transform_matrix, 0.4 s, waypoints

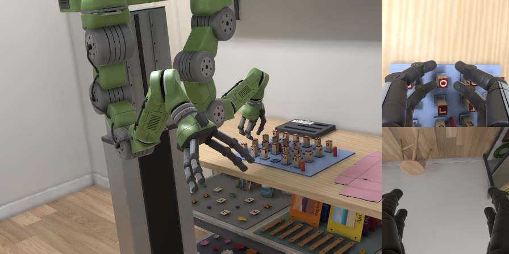R 566 -239 1083, 71 0 -71, 0 100 0, 126, tips 18 -74 147, 18 74 147, -18 74 147, -18 -74 147. L -55 463 875, -36 16 -92, -4 98 19, 27, tips 18 22 146, 18 -21 147, -18 -21 147, -18 21 146. Base. Camera 1406 -957 1518, -76 58 -28, 63 77 -10
right matrix: -0.708 0.000 0.706 0.566 -0.002 1.000 -0.002 -0.239 -0.706 -0.002 -0.708 1.083; gripper: 0.126; thumb: 0.018 -0.074 0.147; index: 0.018 0.074 0.147; middle: -0.018 0.074 0.147; ring: -0.018 -0.074 0.147
left matrix: -0.931 -0.036 -0.364 -0.055 -0.102 0.981 0.164 0.463 0.351 0.190 -0.917 0.875; gripper: 0.027; thumb: 0.018 0.022 0.146; index: 0.018 -0.021 0.147; middle: -0.018 -0.021 0.147; ring: -0.018 0.021 0.146
base: 0.000 0.000 0.000

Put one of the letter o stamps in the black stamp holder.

right matrix: -0.715 0.000 0.699 0.566 0.000 1.000 0.000 -0.239 -0.699 0.000 -0.715 1.083
left matrix: -0.932 -0.023 -0.362 -0.055 -0.089 0.982 0.167 0.464 0.352 0.188 -0.917 0.861; gripper: 0.018; thumb: 0.018 0.018 0.146; index: 0.018 -0.016 0.147; middle: -0.018 -0.016 0.147; ring: -0.018 0.017 0.146
base: 0.000 0.000 -0.001
